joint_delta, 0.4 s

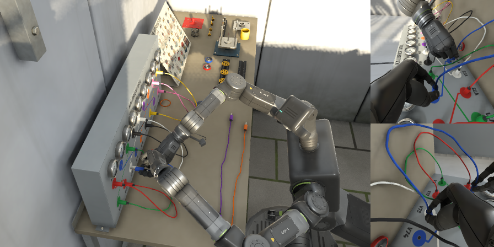R joints 125 12 -93 78 78 -44 -30, 682 89 95, 77 -5 -64, 2 100 -7, 2, tips 15 34 124, 16 57 125, 7 45 63, -10 43 55, -22 42 51. L joints 129 50 -86 79 120 -51 -76, 685 211 196, 76 -10 -64, 1 99 -14, 3, tips 15 -34 125, 16 -59 126, 6 -45 62, -10 -43 56, -22 -42 51. Torso joints 111. Base. Camera 417 936 1182, 11 -70 -71, -99 -16 0

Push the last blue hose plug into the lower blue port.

R469547503502510520441498t502513496i502488496m500500500r500500500l500500500 L480467510454500503475497t503485496i502514496m500500500r500500500l500500500 B500500500
